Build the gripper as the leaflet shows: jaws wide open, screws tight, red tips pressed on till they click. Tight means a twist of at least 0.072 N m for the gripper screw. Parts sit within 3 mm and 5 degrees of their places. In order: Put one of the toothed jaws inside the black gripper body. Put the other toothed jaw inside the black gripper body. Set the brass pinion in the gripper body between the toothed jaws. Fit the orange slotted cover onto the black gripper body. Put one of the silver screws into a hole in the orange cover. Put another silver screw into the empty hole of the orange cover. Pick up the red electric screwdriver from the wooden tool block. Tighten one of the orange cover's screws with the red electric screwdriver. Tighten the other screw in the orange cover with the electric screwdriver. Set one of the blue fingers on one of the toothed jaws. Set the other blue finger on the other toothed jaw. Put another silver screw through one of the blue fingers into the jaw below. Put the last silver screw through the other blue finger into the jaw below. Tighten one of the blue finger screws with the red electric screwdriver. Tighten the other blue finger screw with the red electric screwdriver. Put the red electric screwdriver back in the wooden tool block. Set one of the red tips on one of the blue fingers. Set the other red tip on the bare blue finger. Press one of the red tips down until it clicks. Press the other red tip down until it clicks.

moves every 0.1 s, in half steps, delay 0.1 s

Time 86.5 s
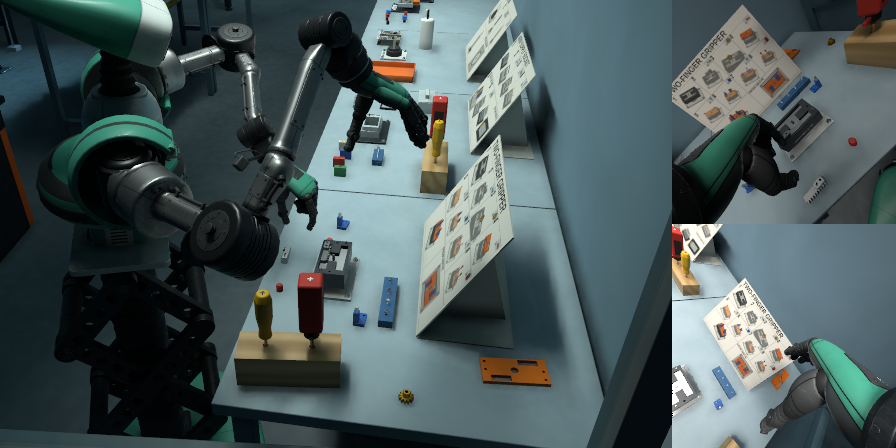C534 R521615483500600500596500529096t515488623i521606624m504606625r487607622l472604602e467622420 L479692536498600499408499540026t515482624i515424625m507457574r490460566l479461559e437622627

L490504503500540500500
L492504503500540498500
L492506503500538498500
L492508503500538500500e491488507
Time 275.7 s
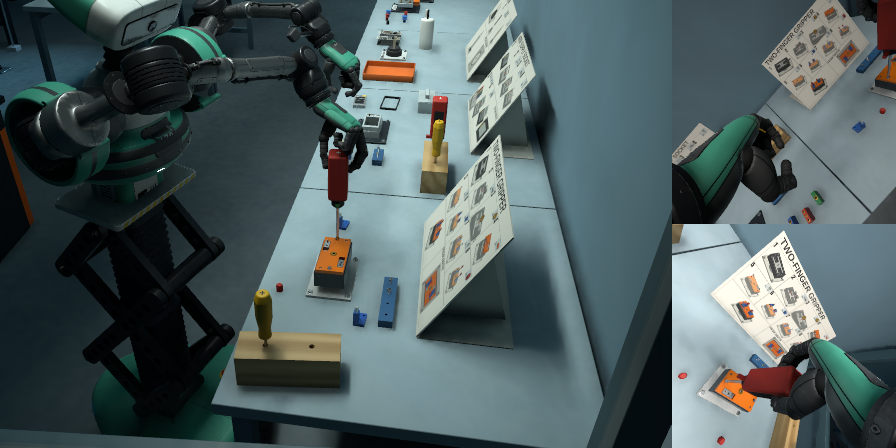C534 R504654535491595469599505485037t512518624i523569625m507570625r490543556l479537554e427592491 L504652622500600500409500542009t518470606i518436608m506457574r490460566l479461560e415616682

hold
R498508500
hold
hold
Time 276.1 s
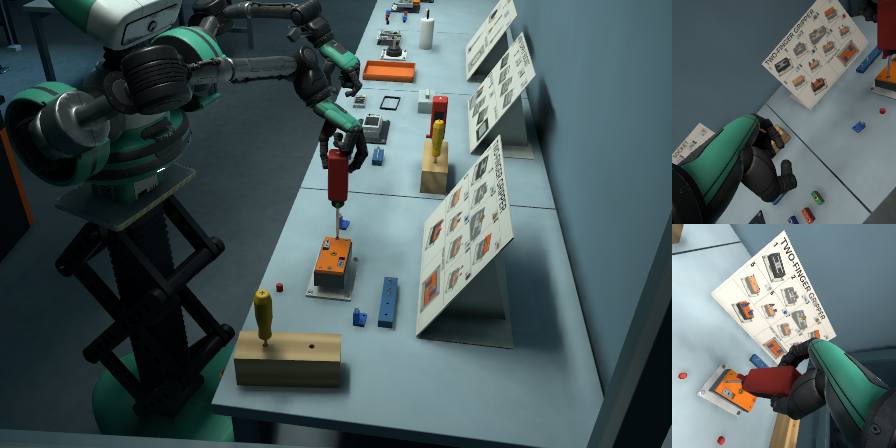C534 R504654535491595469599505485037t512518624i523569625m507570625r490543556l479537554e427592491 L504652622500600500409500542009t518470606i518436608m506457574r490460566l479461560e415616682

hold
hold
R500510500
hold
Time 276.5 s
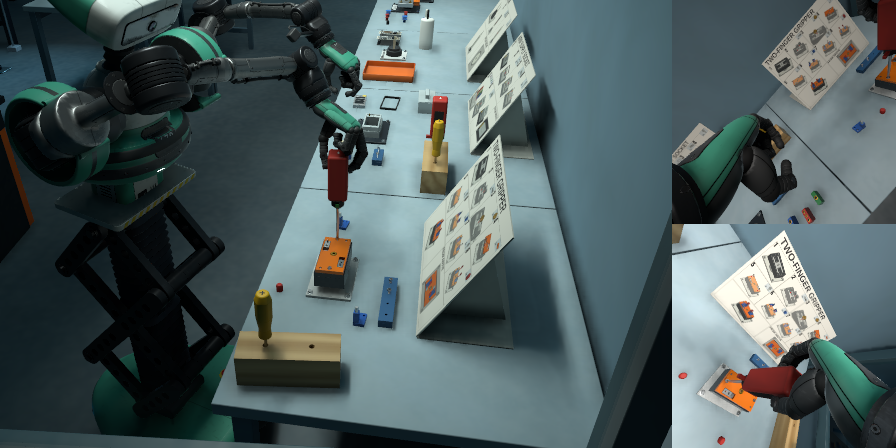C534 R504654535491595469599505485037t512518624i523569625m507570625r490543556l479537554e427592491 L504652622500600500409500542009t518470606i518436608m506457574r490460566l479461560e415616682

hold
hold
hold
hold
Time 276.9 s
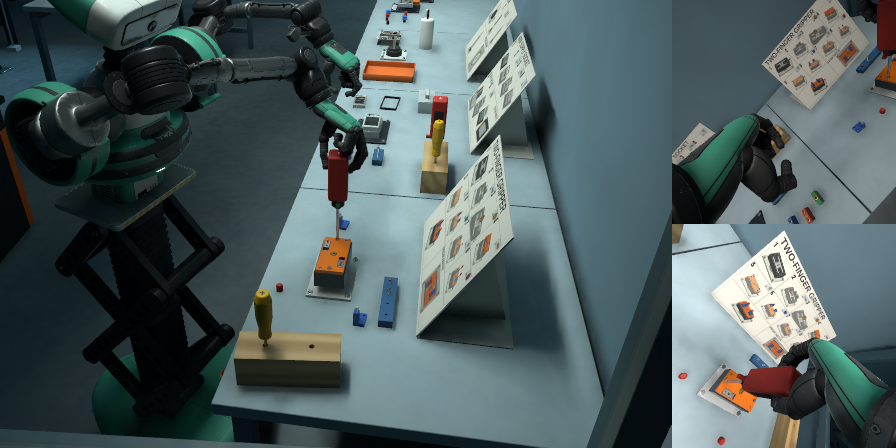C534 R504654535491595469599505485037t512518624i523569625m507570625r490543556l479537554e427592491 L504651622500600500409500542009t518470606i518436608m506457574r490460566l479461560e415616682

hold
hold
R498510498
hold
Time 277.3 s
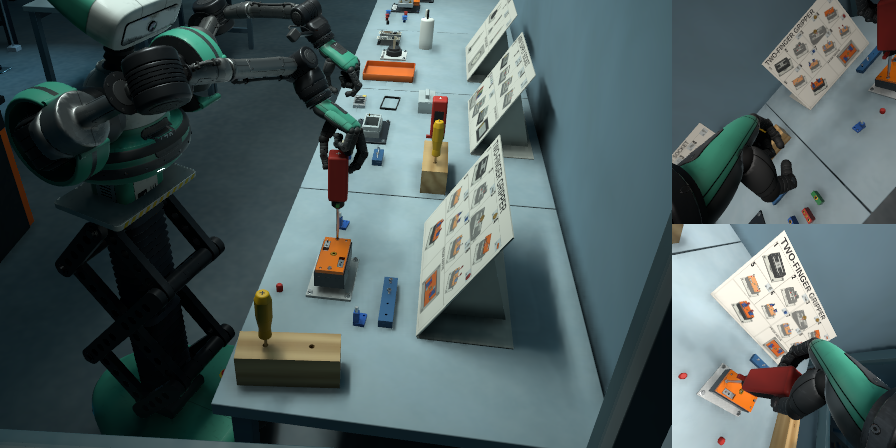C534 R504654535491595469599505485037t512518624i523569625m507570625r490543556l479537554e427592491 L504652622500600500409500542009t518470606i518436608m506457574r490460566l479461560e415616682

hold
hold
hold
hold
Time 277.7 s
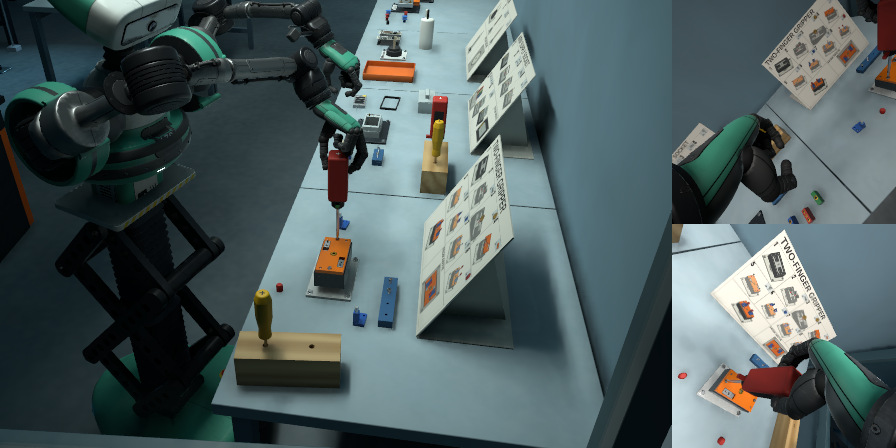C534 R504654535491595469599505485037t512518624i523569625m507570625r490543556l479537554e427592491 L504651622500600500409500542009t518470606i518436608m506457574r490460566l479461560e415616682

hold
R498510500
hold
hold
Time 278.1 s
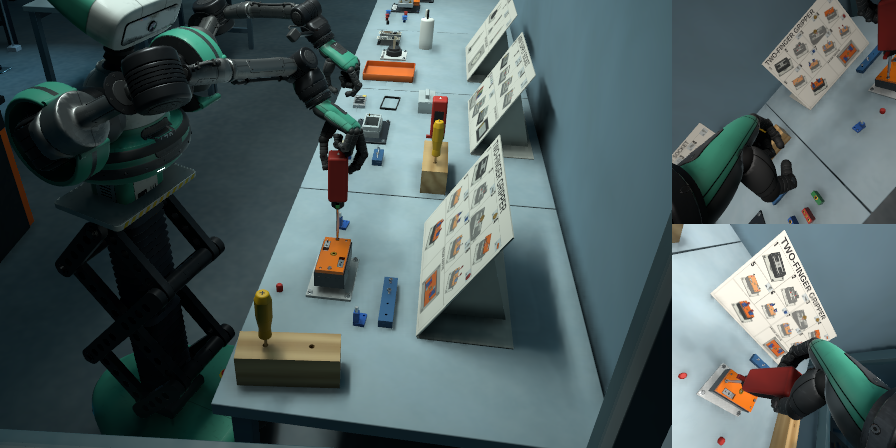C534 R504654535491595469599505485037t510517624i523568625m507570625r490543556l479537554e427592491 L504651622500600500409500542009t518470606i518436608m506457574r490460566l479461560e415616682

hold
R500508500
hold
hold
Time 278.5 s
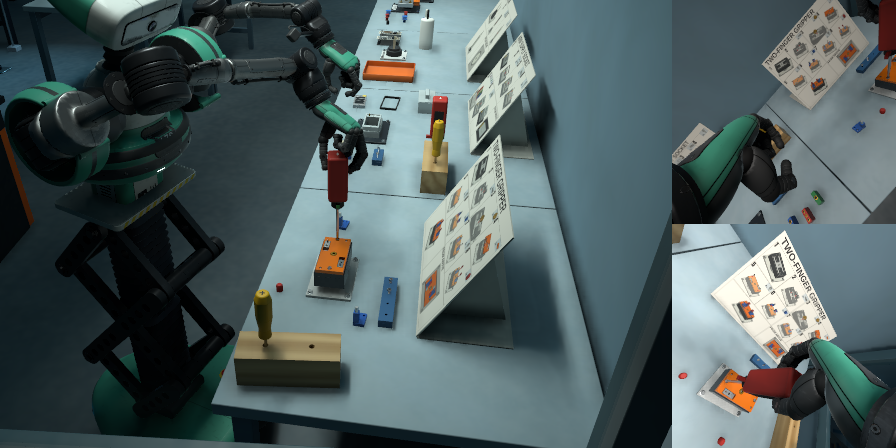C534 R504655535491595469599505485037t509517624i523567624m507570625r490543556l479537554e427592490 L504651622500600500409500542009t518470606i518436608m506457574r490460566l479461560e415616682

Rt507519497
R498510498
Ri499496499
Rt509519497
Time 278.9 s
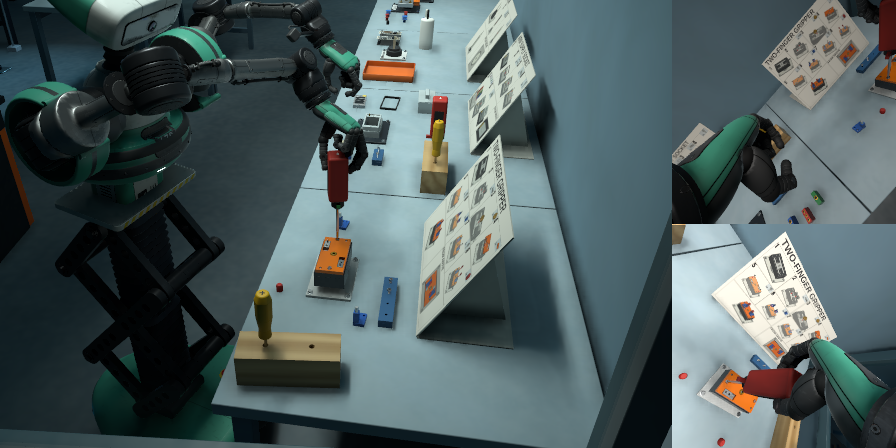C534 R504655535491595469599504486037t507516624i523567624m507570625r490543556l479537554e427592490 L504651622500600500409500542009t518470606i518436608m506457574r490460566l479461560e415616682

hold
hold
hold
hold
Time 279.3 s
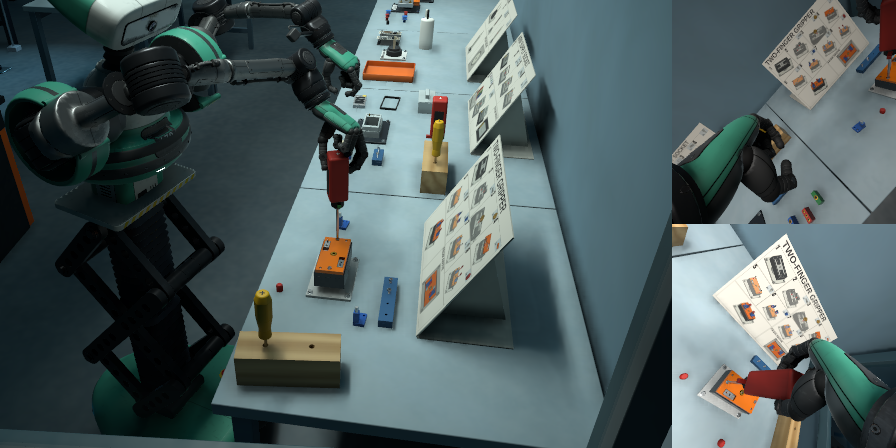C534 R504655535492595469599504487037t505517624i523566624m508571624r490543556l479537554e427592490 L504652622500600500409500542009t518470606i518436608m506457574r490460566l479461560e415616682

hold
hold
hold
hold
hold
hold
R498510498
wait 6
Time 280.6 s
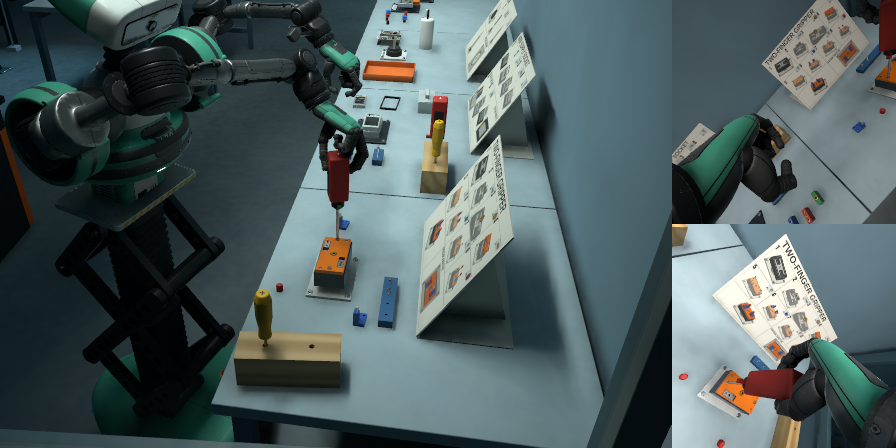C534 R504655535492595469599504487037t505517624i523567624m508571624r490543556l479537554e427592490 L504652622500600500409500542009t518470606i518436608m506457574r490460566l479461560e415616682

R499506496
R499502496
R498498498
R498492498
R498490498
R498490498
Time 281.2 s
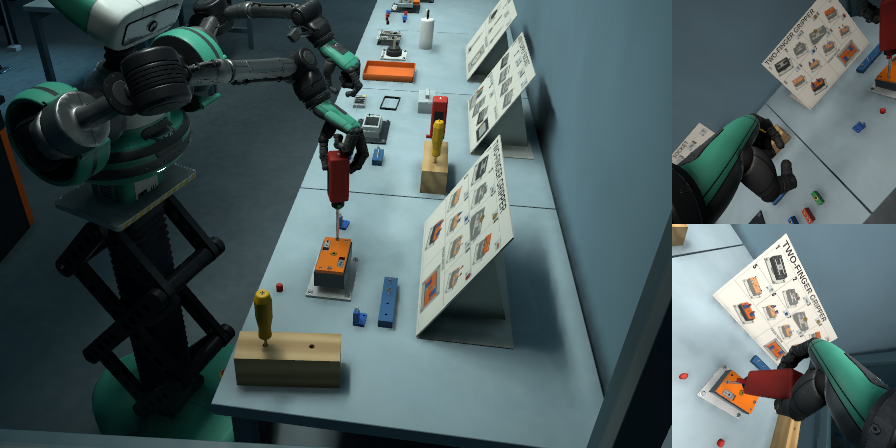C534 R504654535492595469599505487037t506517624i523567624m508571625r490543556l479537554e427592490 L504652622500600500409500542009t518471606i518436608m506457574r490460566l479461560e415616682

R498490498
hold
hold
R498492500500498502500
R496492499500492502500
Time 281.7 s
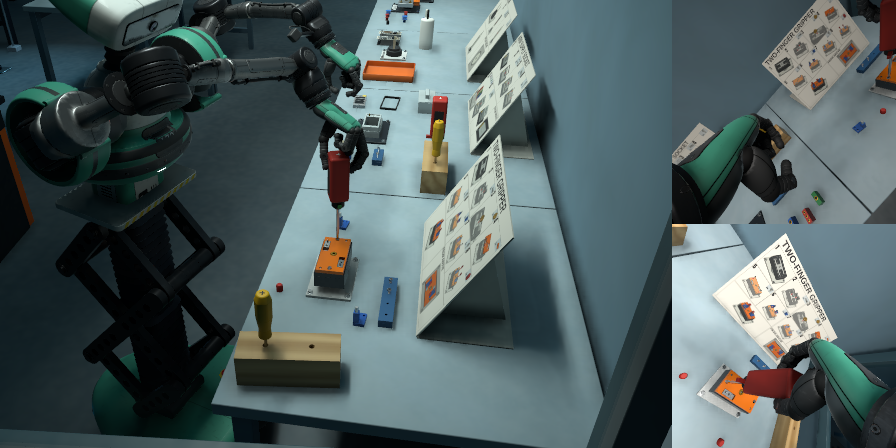C534 R504654535491595470599505487037t507517624i523568624m508572625r490543556l479537554e427592490 L504652622500600500409500542009t518470606i518436608m506457574r490460566l479461560e415616682

R496492499500486502500
R496492501498482502500
R498492502498478500500
R497494504500478500500
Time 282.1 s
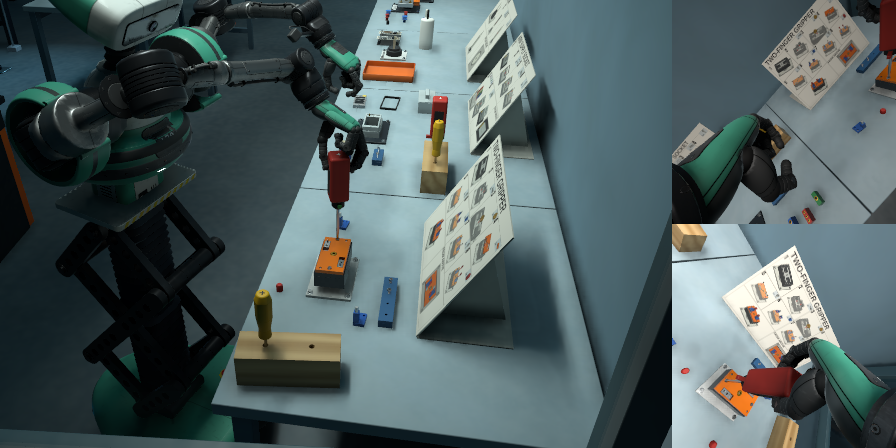C534 R504654535495595468600505500038t511518624i523569625m507571626r490543556l479537554e426592487 L504652622500600500409500542009t518470606i518436608m506457574r490460566l479461560e415616682

R495494503500478500500
R496494501500476500500
R498494502500476500500t502517497i499493498
R498492502502478500500t500517497
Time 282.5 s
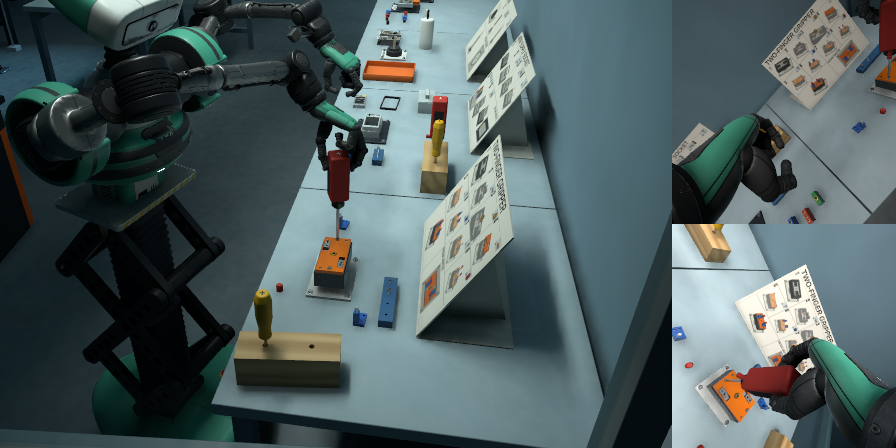C534 R504653535501595467598505517037t514518624i522570625m507571626r490543556l479537554e425593483 L504652622500600500409500542009t518470606i518436608m506457574r490460566l479461560e415616682

R495496503502480502500
R498496502500484500500t499517497
hold
R500496500500496500500
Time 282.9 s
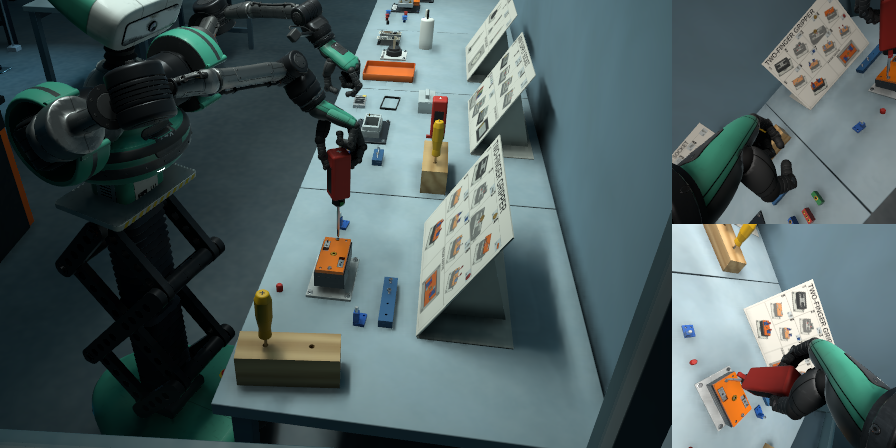C534 R503653535505595468596505529037t514518624i522570625m507571626r490543556l479537554e424594479 L504652622500600500409500542009t518470606i518436608m506457574r490460566l479461560e415616682

hold
hold
hold
Lt500502504i498496506
Lt500513514i497483515
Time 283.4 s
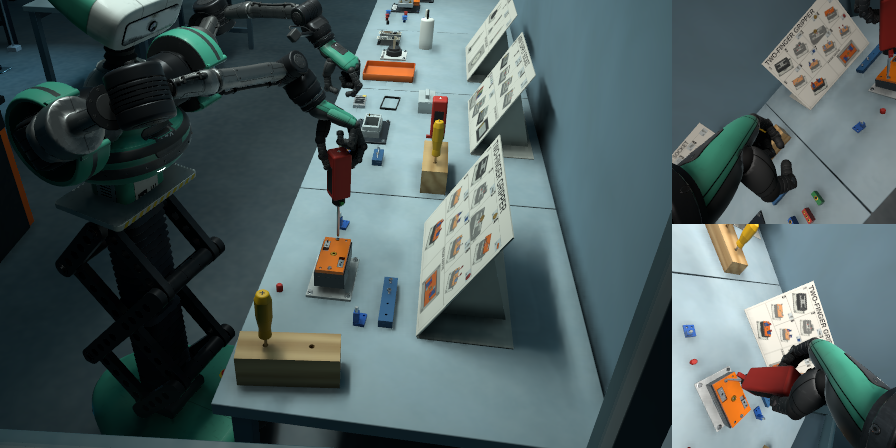C534 R503653535505595468595505530037t513518624i522570625m507571626r490543556l479537554e423594479 L504652622500600500409500542009t518471606i518436608m506457574r490460566l479461560e415616682

Lt500527518i497468516
Lt500535513i499465509
Lt500529504
Lt498517499i501490499
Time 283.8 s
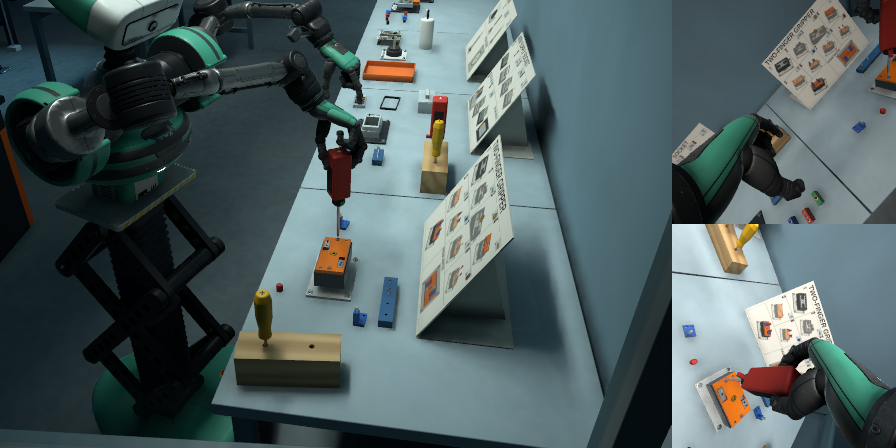C534 R503653535505595468595505530037t513518624i522570625m507571626r490543556l479537554e423594479 L504652622500600500409500542058t518501625i515400625m506457574r490460566l479461560e415616682

Lt497507498
hold
R498494500 L500502498t499493501i500502501
R493482493 L499518482500498500500t500488501i500506501e514508500
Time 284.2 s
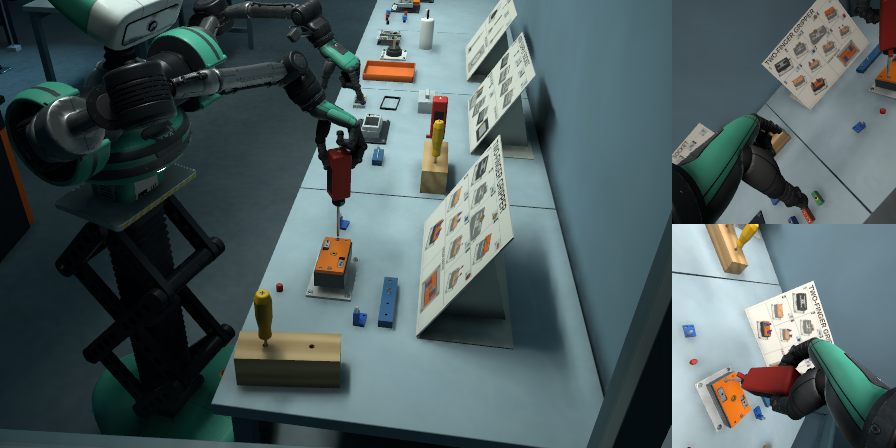C534 R503653535505595468595505530037t513518624i522570625m507571626r490543556l479537554e423594479 L504652622500600500409500542070t515512623i515396624m506457574r490460566l479461560e415616682

R486468482 L498538461500494500500t500483501i500511501e524504500
R470466453 L497558439500490500500t500486500i500513500
R454472425 L497572427500488500500t500487500i500511500
R445478407e430490423 L496578419500486500500t500486500i500511500
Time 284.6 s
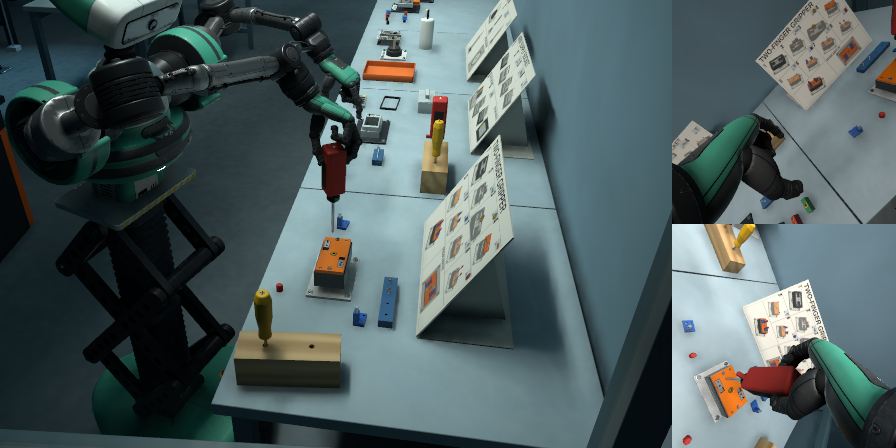C534 R499648529505595468595505530037t513518624i522570625m507571626r490543556l479537554e420592475 L504661613500600500407500537046t515494624i515410625m506457574r490460566l479461560e419617682

R443478405e424494426 L496576419500486500500t500485500i500512500
R443484407e422504428 L497578421500486500500t500488500i500512500
R443490407500502502500e421514432 L497578423500486498500t500492500i500512500
R443494407500504502500e418518438 L497578421498486498500t500501500i500503500
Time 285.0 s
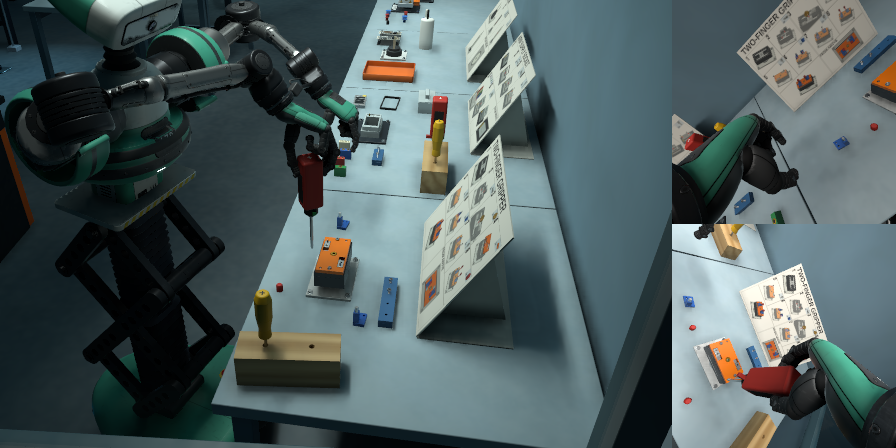C534 R488644510506595468595504530037t513518624i522570625m507571626r490543556l479538554e405591459 L503677597499600501404499528023t515478624i515424626m506457574r490460566l479461560e435620679

R443498407500508502500e419522446 L497576421498486498500t501491498i501511498m500500498r500500498l500499498
R445498409500518500500e423520456 L497576421500486500500t500499500i500503500m500500501r500499500l500499500
R448496412500528500500e428518465 L497576425500488500500t500495499i500508499m500499500l500500499
R448496414500536500500e433518472 L498568445500492500500t500486497i501515496m500500498r500499498l501500498
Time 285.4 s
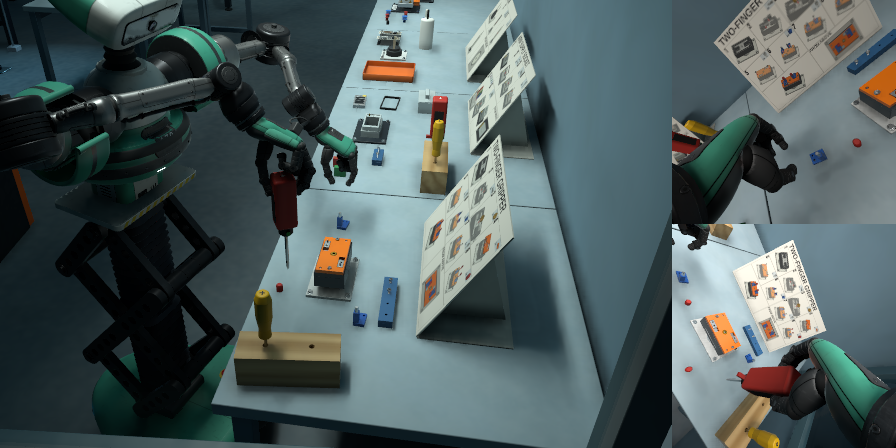C534 R476644491503595468598504522037t513518624i522570625m507571626r490543556l479537554e388595447 L503693581500600500402499519014t516474624i516432625m506457573r490460565l478460559e455633670

R448498414500538498500e435522476 L498556471500494500500t500498500i500503500m500499500r500501500l501500500
R448498414498540498500e436522479 L499532492t499505501i499494501m500500501r500501501
R448498414498540498500e440524483 Ll500500502
R448502414498540500500e443526486 L498500500i499494501
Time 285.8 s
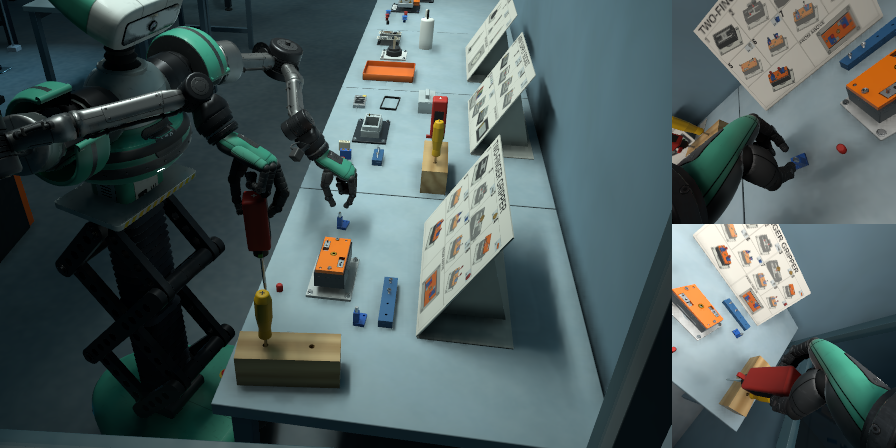C534 R466644474496595469600502495037t513518624i522570625m507571626r490543556l479537554e374600442 L503703575499600500401499515012t515472624i516434625m506456574r490460566l479461559e462641662

R448506414500540500500
R450506414498538498500 L500498500
R453506418498536498500
R463504438498528500500
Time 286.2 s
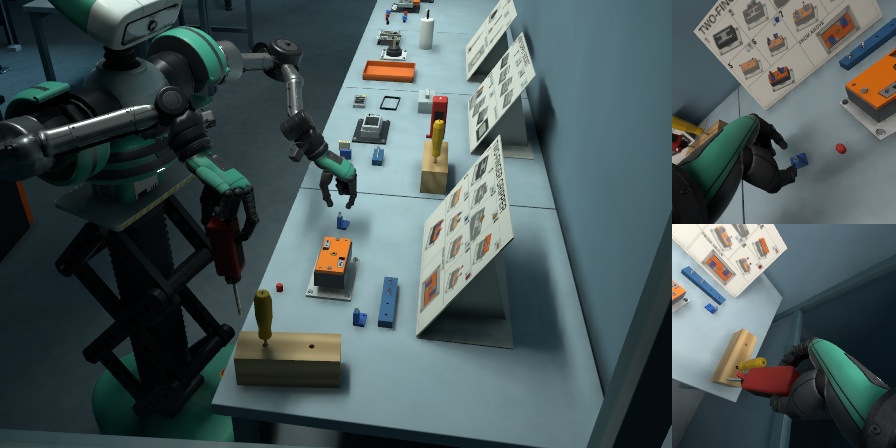C534 R455646456490595471595500469037t513518624i522570625m507571626r490543556l479537554e363607439 L503703575499600500401499515017t515476624i515431625m506456574r490460566l479461560e462641662

R474502458498520500500
R489500480498510500500
R497498493
hold
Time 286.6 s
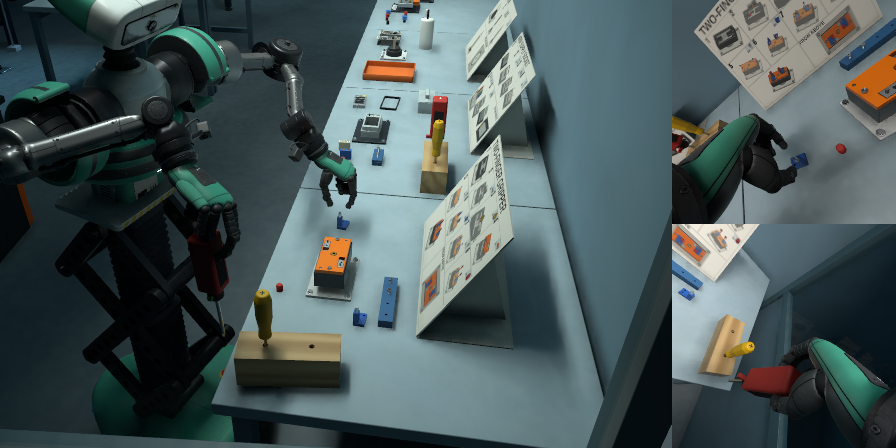C534 R450647449487595472591500458037t513518624i522570625m507571626r490543556l479537554e357612438 L503702575500600500401499515017t515476624i515431625m506456574r490460566l479461560e462641662

hold
L500508500500508498500
L500518502500516498500
L500530502500520500500
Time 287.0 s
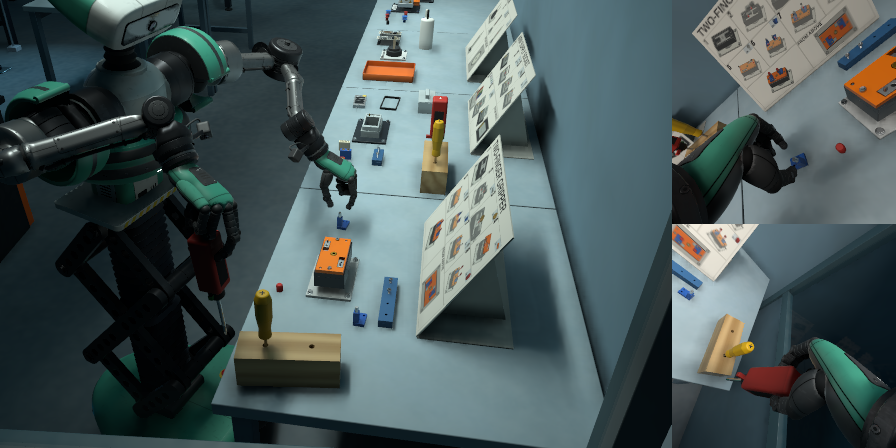C534 R451647449487595472591500458037t513518624i522570625m507571626r490543556l479537554e357612438 L503704575500600501402500519017t515476624i515431625m506456574r490460566l479461560e462641662

R500498502 L500536502498518500500
L500538500498512500500
L502534500
L500522500
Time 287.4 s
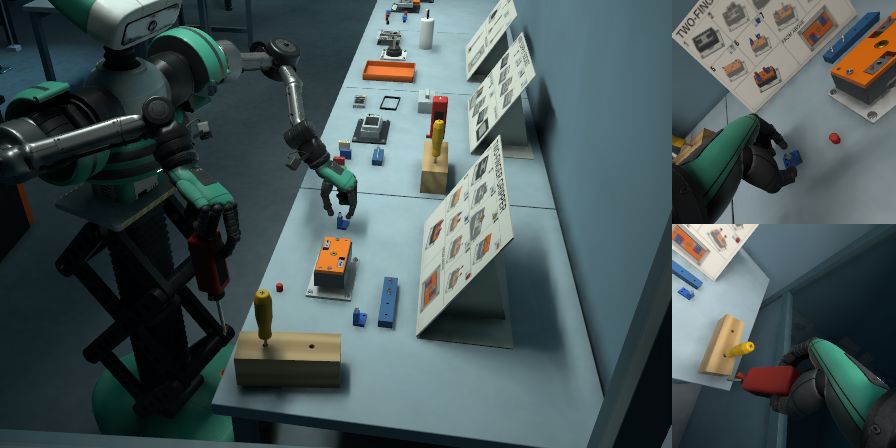C534 R451647449487595472591500458037t513518624i522570625m507571626r490543556l479537554e357612438 L503711575500600500404500529017t515476624i515431625m506456574r490460566l479461560e461642664

L500512500
hold
L498502500
hold
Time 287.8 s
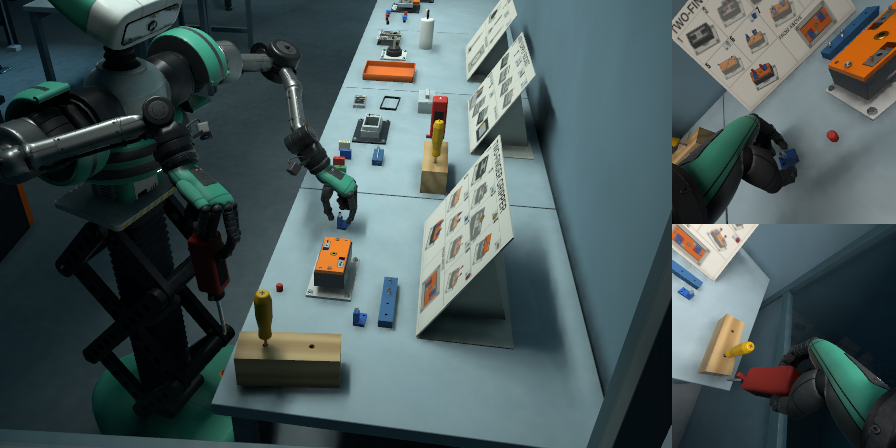C534 R451647449487595472591500458037t513518624i522570625m507571626r490543556l479537554e357612438 L503713575500600500404500529017t515476624i515431625m506456574r490460566l479461560e461643663

hold
hold
L500500502t501496500i500505500
hold
Lt500496500i500505500
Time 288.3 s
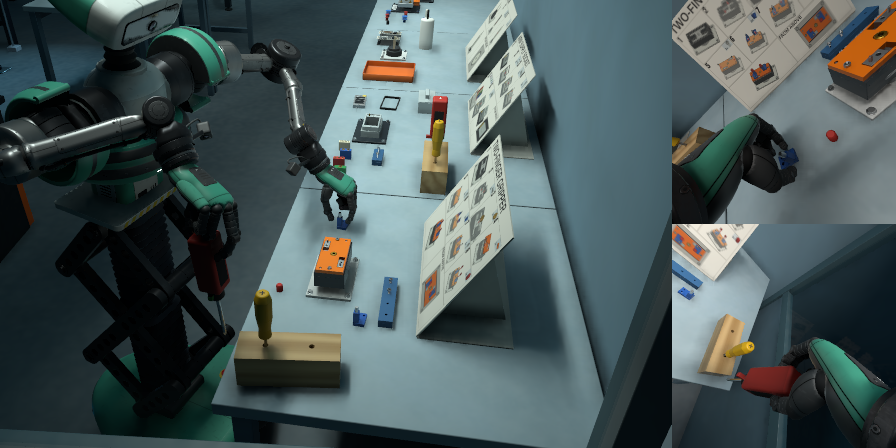C534 R451647449487595472591500458037t513518624i522570625m507571626r490543556l479537554e357612438 L503714575500600500404500529015t515474624i515433626m506456574r490460566l479461560e461643663

Lt500497500i500505500
Lt500497500i501505500
Lt500497500i501506500
Lt500497500i501506500
